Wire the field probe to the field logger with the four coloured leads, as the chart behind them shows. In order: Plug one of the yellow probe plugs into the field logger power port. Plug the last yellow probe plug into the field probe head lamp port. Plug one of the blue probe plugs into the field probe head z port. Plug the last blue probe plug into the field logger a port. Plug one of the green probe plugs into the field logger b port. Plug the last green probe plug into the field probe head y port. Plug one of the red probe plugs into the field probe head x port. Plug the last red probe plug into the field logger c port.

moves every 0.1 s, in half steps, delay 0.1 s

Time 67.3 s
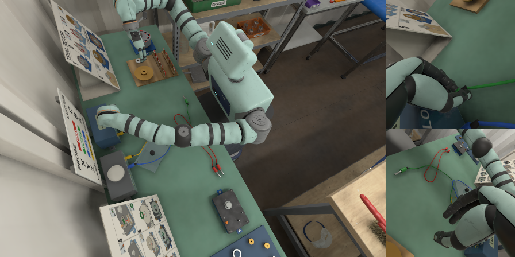C564 R458664419499600500542500409023t513522604i518557605m503557605e489640493 L430704359501600500542499409005t528469604i517452604m504451604e508662320

hold
Lt488487495i500507497m500502499
L497496492t486495498i500501499m500499500
L501496494t486504500i500495500m500495501
L502496495t486507501i500493501m500494501
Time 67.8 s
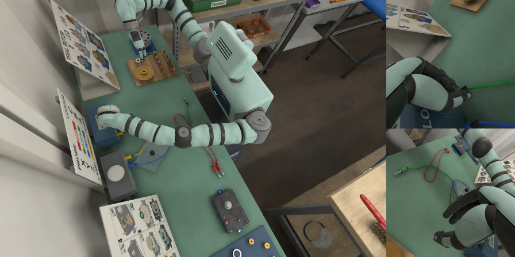C564 R458664419499600500542500409023t513522604i518557605m503557605e489640493 L430704359500600499543499410006t528470603i517451604m504450604e508662319

L507496499t484507501i500493501
L519496507t489505500i500496501
L527494508t496495500i500504500m500504500
L527494508t500495500i500505500
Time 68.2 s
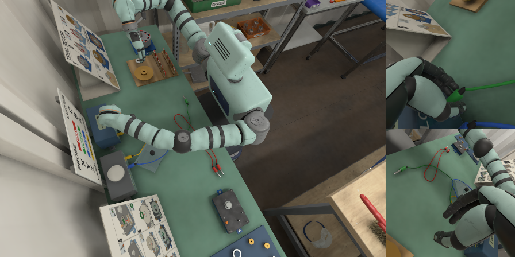C564 R457664419500600500542500409023t513522604i518557605m503557605e489640493 L432704359500600499543499410020t511477604i517445605m504445605e509662314

L517496506502500501500i500505500m500505500
L510496502t501500500i500505500m500505500
Li500505500m500505500
L503498499i500505500m500505500
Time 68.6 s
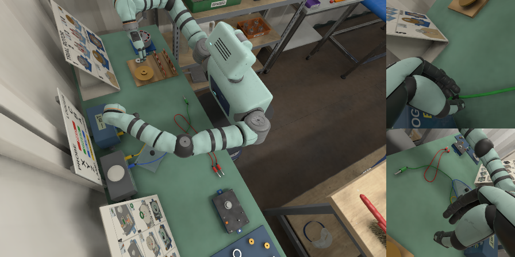C564 R458664419499600500542500409023t513522604i518557605m503557605e489640493 L435704360499600500543500410010t512472604i517450605m504450605e510662310

L499498497i500506500m500499500
L496496494t501499500i500503500m500501499
L493496492t500494498i500503498m500503498
L491496491t499492498i500503498
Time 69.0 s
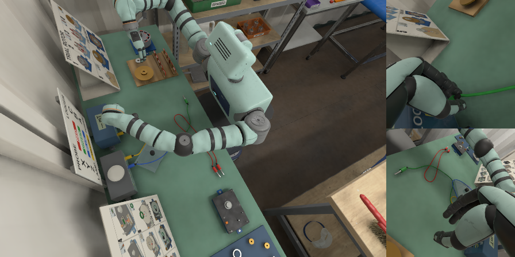C564 R458664419500600500542500409023t513522604i518557605m503557605e489640493 L434704360500600500543500410008t514474605i518456606m504451606e510662311

L489496491t498490497i500504497m500505498
L487496490t498489497i499506497
L483496488t498488497i499508497m500505498
L485494489t498487496i499511496m500505498
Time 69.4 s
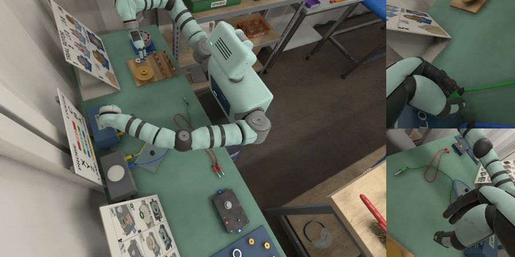C564 R458664419499600500542500409023t513522604i518557605m503557605e489640493 L431704359500600500543500410007t514472604i518453605m504452605e509662316

L493492492t498486495i499511495m500505498
L500490496t498486495i498511495
hold
hold
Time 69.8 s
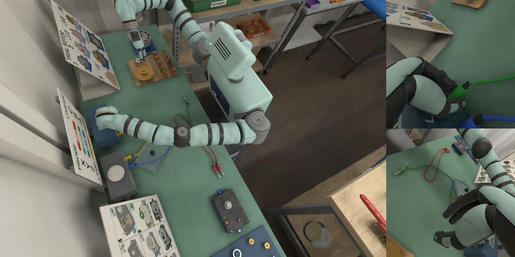C564 R458664419499600500542500409023t513522604i518557605m503557605e489640493 L429704358500600500543500410005t515472604i517454605m504454605e508662320

hold
Lt498493498i500506498m500502499
Lt499500500i501500500m500499500
Lt500501500i500499500
Lt500502500i500499500m500498500
Lt500502500i500499500m500497500
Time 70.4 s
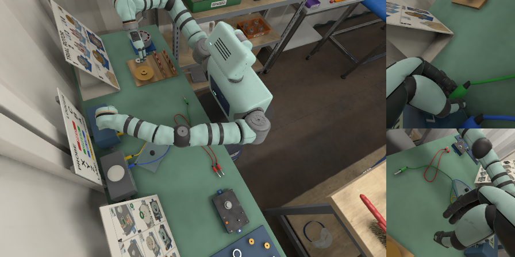C564 R458664419500600500542500409023t513522604i518557605m503557605e489640493 L429704358500600500543500410008t515473605i517453606m504453605e508662320

Lt500502500i500498500m500496500
Lt499505500i500492499m500490500
Li500491499m499490500
Lt498501500i500494500m499490500
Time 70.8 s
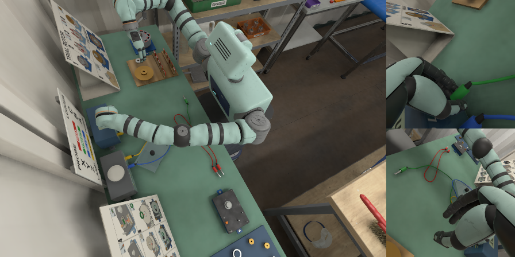C564 R458664419500600500542500409023t513522604i518557605m503557605e489640493 L429704357499600500543500410014t515476605i517449606m504450605e508662320

Lm499493500
L508496502i501501500
L519496507
L529496509m500500501
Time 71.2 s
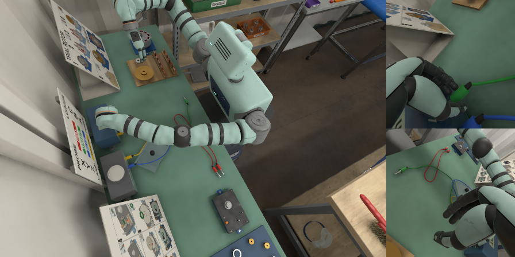C564 R458664419500600500542500409023t513522604i518557605m503557605e489640493 L429704358499600500543500410023t513477605i517443605m503440605e508662319

L534496511m500504500
L529494509
L517496506m500504500
hold
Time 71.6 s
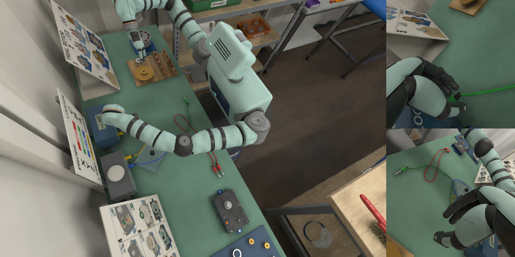C564 R458664419500600500542500409023t513522604i518557605m503557605e489640493 L434703360499600499543500410021t513477605i518444605m503442605e510662310

hold
L503496497
hold
hold
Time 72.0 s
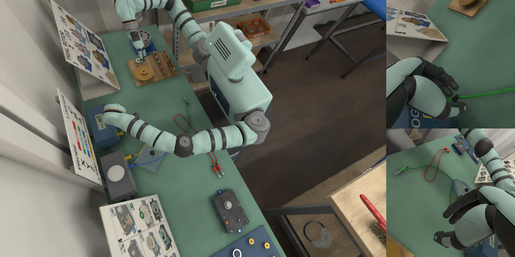C564 R458664419500600500542500409023t513522604i518557605m503557605e489640493 L434704360500600500543500410020t513477605i518444605m503444605e510662310

L505494498
L504494495
hold
hold
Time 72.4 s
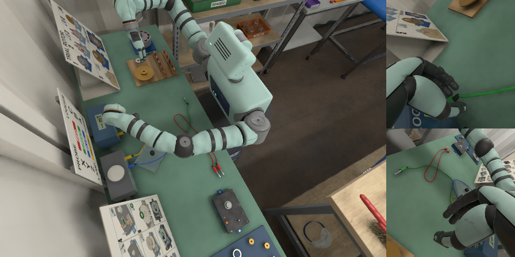C564 R458664419500600500542500409023t513522604i518557605m503557605e489640493 L435703360500600500543500410020t513477605i518444605m503444605e510662310

L504496500
Lt500497500i500501500m500502500
Lt500494500i500504500m500505500
L507496499
Lt500494500i500504500m500505500
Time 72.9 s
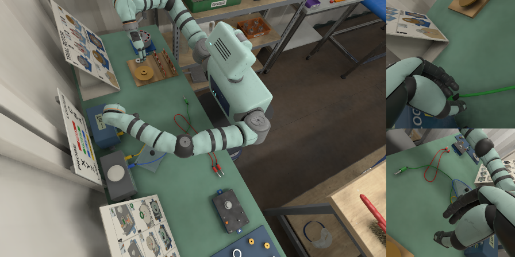C564 R458664419500600500542500409023t513522604i518557605m503557605e489640493 L435703360500600500543500410014t513474605i518446605m503447605e510662310

Lt500494500i500504500m500505500
Lt500494499i500504500m500500499
Lt500494499i500504500
L500496496t500499499i500504500
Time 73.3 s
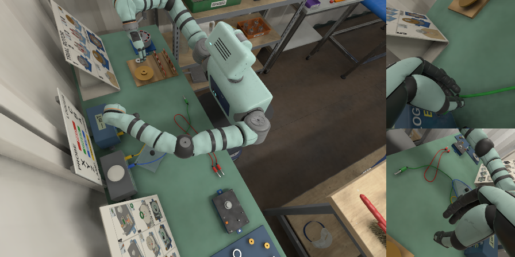C564 R458664419500600500542500409023t513522604i518557605m503557605e489640493 L435703360500600500543500410007t513469605i518451605m503448606e510662309

L494496493
L490496493t500494498i499503499m501503499
L490496493t499487496i499507497m501505499
L489498491t498482493i499510495m500506498
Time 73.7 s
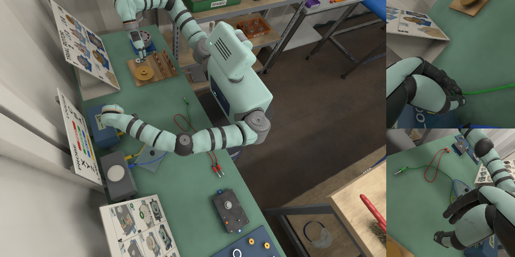C564 R458664419499600500542500409023t513522604i518557605m503557605e489640493 L434703359500600500543500410007t516469605i518452606m503448605e510662311

L486498487
L482498485i499510496
L483498488
hold
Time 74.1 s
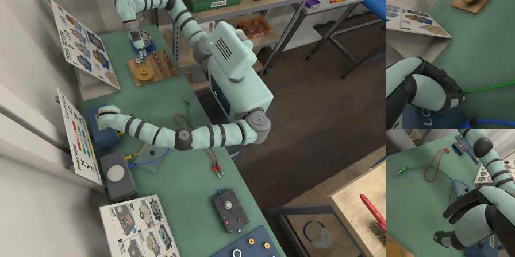C564 R458664419499600500542500409023t513522604i518557605m503557605e489640493 L431703358500600500543500410004t519466604i518452605m503448605e509662316

L495496491
hold
hold
L499498493t496485494
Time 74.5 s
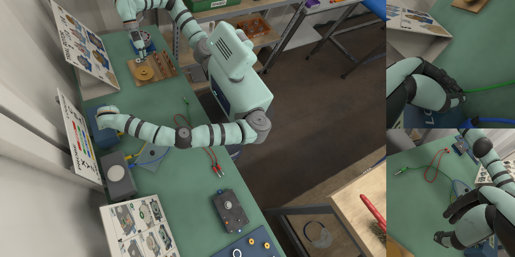C564 R458663419499600500542500409023t513522604i518557605m503557605e489640493 L431703358500600500542500409004t519467604i519452605m503448605e508662318

L502496495t495490496i499506497m501503498
L504494495t494502499i499498499m500499499
L506492496t494511500i499492500m500495500
L509480500t493512500i499492500m500495500
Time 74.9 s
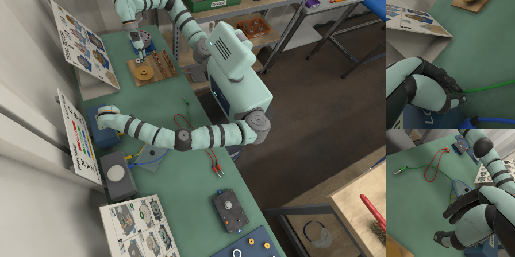C564 R458664419500600500542500409023t513522604i518557605m503557605e489640493 L431703358500600500543500410006t519467604i519451605m503447605e509662316

L516468503500500500500t494512500i499492500
L534462513500508500500t498506500i500496500
L554458522500518500500t500501500i500499500
L576460531500534500500
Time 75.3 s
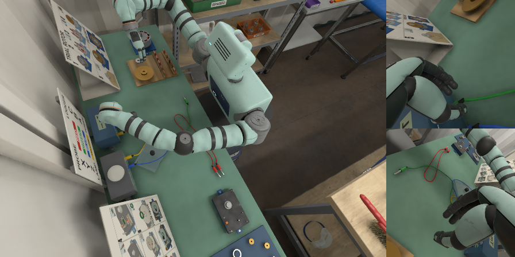C564 R458664419500600500542500409023t513522604i518557605m503557605e489640493 L435697360499600499539500408025t512480604i518442605m503442605e510659311

L593466536500550500500i500501500
L605472539501560498500
L610476544501564498500
L612480545499564497500
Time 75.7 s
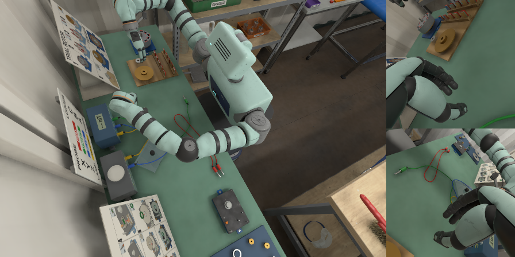C564 R458664419500600500542500409023t513522604i518557605m503557605e489640493 L455690368498600499502499400024t513479604i518442605m503442605e513655304

L612486545500564496500
L614490544500564496500
L614494544501564498500e493504516
L613500545501564498500
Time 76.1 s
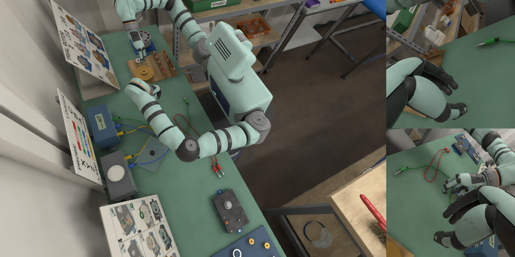C564 R458664419500600500542500409023t513522604i518557605m503557605e489640493 L479688378498600499456499410024t513479604i518443605m503442605e513653303

L612506545499564497500
L604514541499560497500
L597520538499554497500
L582526531499544497500
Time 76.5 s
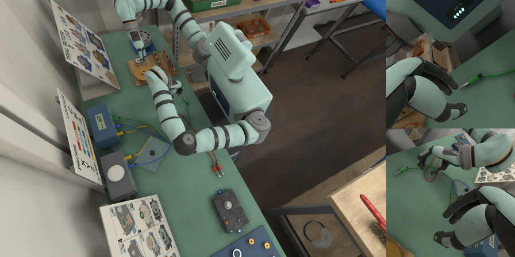C564 R458664419500600500542500409023t513522604i518557605m503557605e489640493 L501690388498600499421498439024t513479604i518443605m503442605e511653309

L566532524501532498500
L543536516501516498500
L525536507501506498500
L514522502
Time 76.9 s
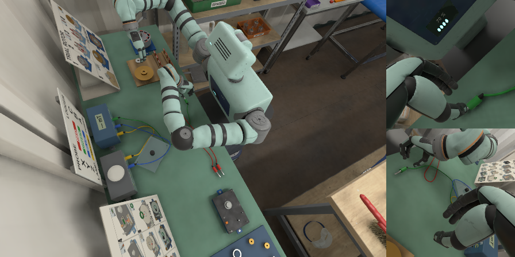C564 R458664419500600500542500409023t513522604i518557605m503557605e489640493 L513698392499600499411499455024t513479604i518443605m503442605e509656315

hold
hold
hold
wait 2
L500498500
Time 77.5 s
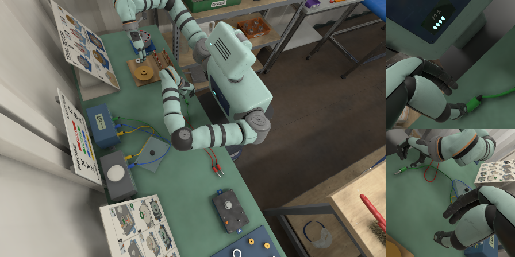C564 R458664419500600500542500409023t513522604i518557605m503557605e489640493 L514700393500600500410500456024t513479604i518443605m503442605e509659315

L499500502
hold
hold
hold
L504518495
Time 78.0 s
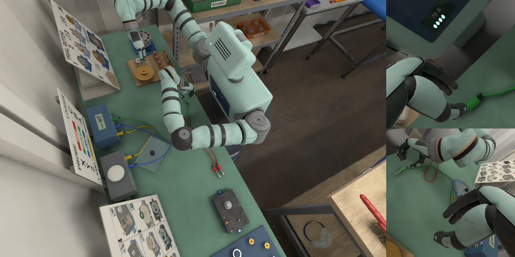C564 R458664419500600500542500409023t513522604i518557605m503557605e489640493 L514701393500600499410500456024t513479604i518443605m503442605e509659316

L504538495
L503540497
L503534497
L503522499
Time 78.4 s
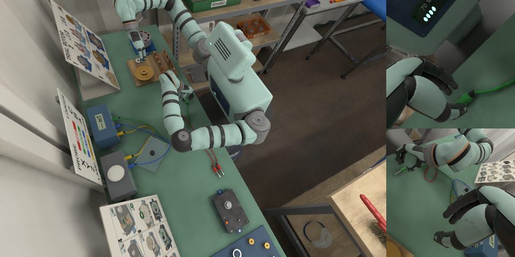C564 R458664419500600500542500409023t513522604i518557605m503557605e489640493 L514707392500600499410500456024t513479604i518443605m503442605e509662315

L504512500t500498500i500502500m500502500
L504506500t500496500i500504500m500504500
L503500499m500504500
Lt500497500i500504500m500504500
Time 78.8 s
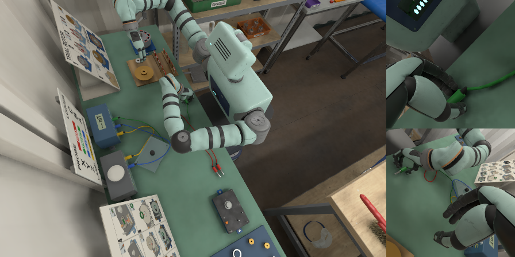C564 R458664419500600500542500409023t513522604i518557605m503557605e489640493 L514711393500600499410500456021t513477604i518444605m503444605e509665315

Lt500497500i500504500m500504500
Lt500497500i500504500m500504500
Lt500497500i500504500m500505500
Lt500501500i500505500m500505500
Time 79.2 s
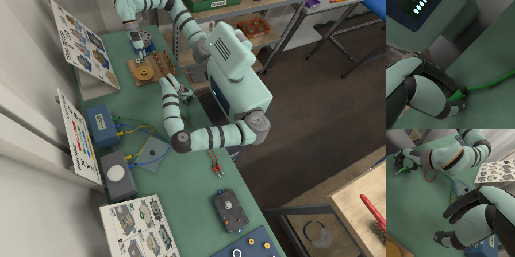C564 R458664419500600500542500409023t513522604i518557605m503557605e489640493 L514711392500600500410500456013t513474604i518448605m503449605e509665315

Lt500497499i500502499m500500499
Lt501490497i500504498m500501499
Lt502483495i499507497m500502498
Lt501484495i499508497m500504498
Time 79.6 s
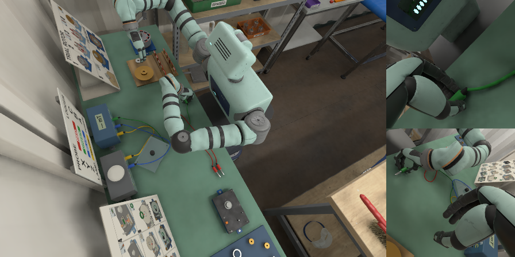C564 R458664419500600500542500409023t513522604i518557605m503557605e489640493 L514711392500600500410500456012t513474604i518451605m503450605e509665315

L503494499i499510497m500505498
L502480496m500506498
L501462489500498500500i500510496
L497446472500490500500
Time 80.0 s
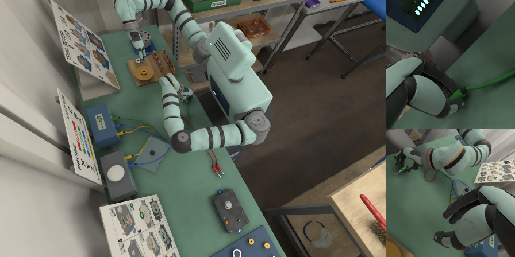C564 R458664419500600500542500409023t513522604i518557605m503557605e489640493 L514711392500600500410500455009t513471604i517450605m503450605e509664315

L491440452500478500500
L483446426500466500500
L479456407500456500500
L477470397501450498500e556506392
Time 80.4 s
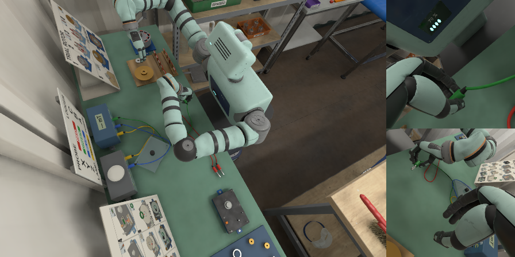C564 R458664419500600500542500409023t513522604i518557605m503557605e489640493 L511698382499600500419499442009t513472604i518450605m503450605e513658302

L475482392499448497500
L474492389498448499500
L474496389498448499500
L473496391499450497500
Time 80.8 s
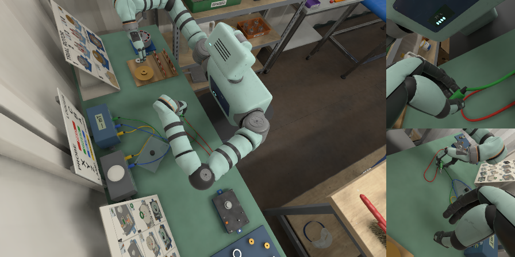C564 R458664419500600500542500409023t513522604i518557605m503557605e489641493 L506694359500600500447500415009t513472604i518450605m503450605e528659279

L473498391498450499500
L473498391498448499500
L471498390498448499500
L466500392498448499500
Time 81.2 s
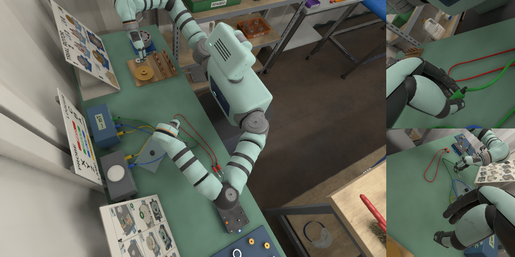C564 R458664419500600500542500409023t513522604i518557605m503557605e489641493 L499694335501600500484500401009t513472604i518450605m503450605e547659265

L462502395498450499500
L453508401500450500500
L444512411500452500500
L437516427497462501500
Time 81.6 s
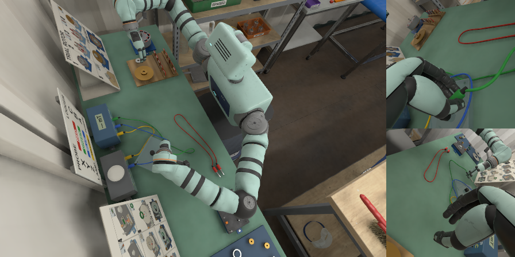C564 R458664419499600500542500409023t513522604i518557605m503557605e489641493 L491695311502600501523501403009t513472604i518450605m503450605e559659259

L435520446497474501500
L441522466499486502500
L448522478
L458518487
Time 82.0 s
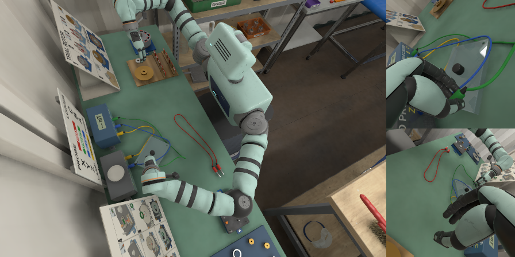C564 R458664419499600500542500409023t513522604i518557605m503557605e489641493 L477700298502600502543501410009t513472604i518450605m503450605e555661261

L470512493
L486506498
hold
hold
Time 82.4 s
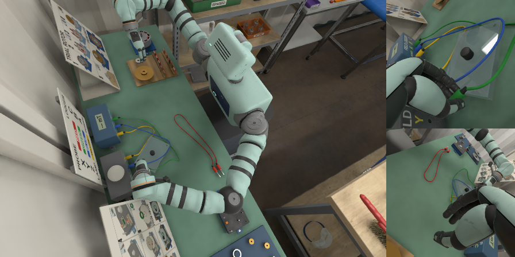C564 R458664419500600500542500409023t513522604i518557605m503557605e489641493 L470703296501600501543501410009t513472604i518450605m503450605e549663263

hold
hold
hold
L501498503
hold
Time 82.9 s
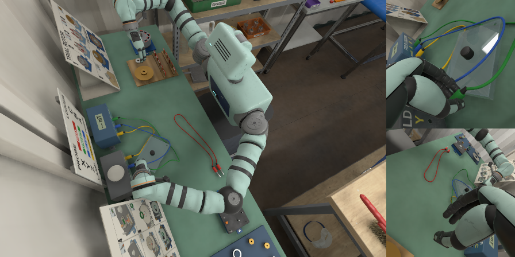C564 R458664419500600500542500409023t513522604i518557605m503557605e489641493 L470703296501600501543500410009t513472604i518450605m503450605e549663263

L504496502
hold
hold
hold
L495498498498502499500
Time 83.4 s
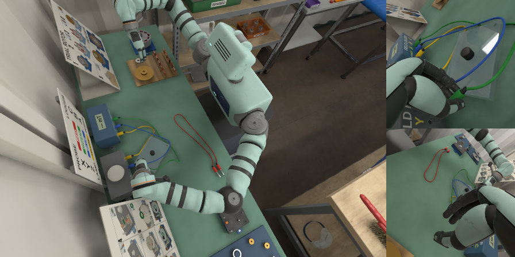C564 R458664419500600500542500409023t513522604i518557605m503557605e489641493 L470703296501600501543500410009t513472604i518450605m503450605e549663263

L487496494497504501500
L487496494
L488498492
L488498492
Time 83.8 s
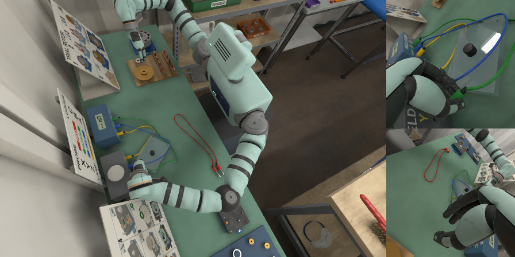C564 R458664419500600500542500409023t513522604i518557605m503557605e489641493 L468703295501600500541500409009t513472604i518450605m503450605e547663264

L490496493
L489498491
L487498490
L486498492i499509497m501507497
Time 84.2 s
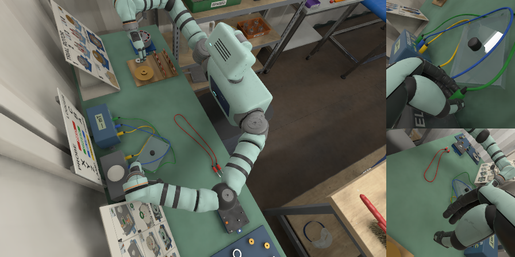C564 R458664419499600500542500409023t513522604i518557605m503557605e489641493 L465703293501600500541500409009t513472604i518451605m503450605e544663266

L485498489
L488498492
hold
hold
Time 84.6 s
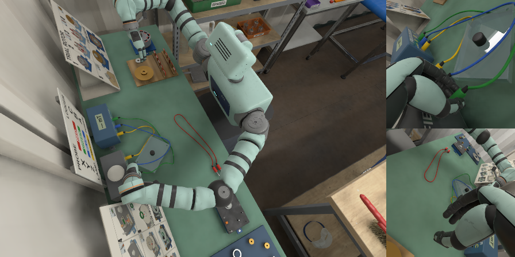C564 R458664419499600500542500409023t513522604i518557605m503557605e489641493 L462703292501600500541500409009t514471604i518450605m504450605e541663268

hold
L502498496t499493498i500505499m500503499
L503498497t501500500i500501500m500501500
L505498498t500501500i500499500m500499500
L509498500t500502500i500499500m500499500
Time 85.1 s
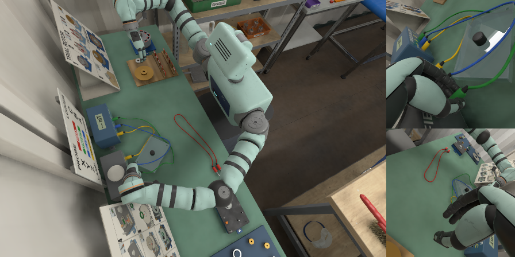C564 R458664419500600500542500409023t513522604i518557605m503557605e489641493 L462703292501600500541499409010t514472604i518449605m504449606e541663268

L515498505500498500500t500502500i500498500m500498500
L522498510t498498500i500503499m500502499
L522496510t499491498i499507498m500505498
L517498510500498500500t500485496i499511497m500507498
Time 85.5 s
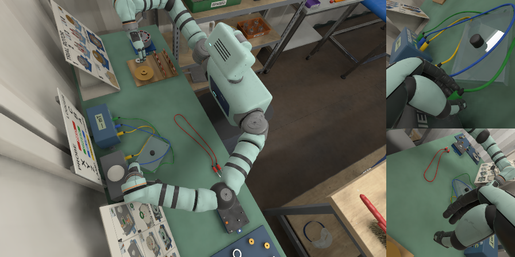C564 R458664419500600500542500409023t513522604i518557605m503557605e489641493 L464703293501600500542499409014t515474604i518447606m504447606e544663266

Lt501485495i499509497m500506498
Lt500492497i500504498
hold
L503496499
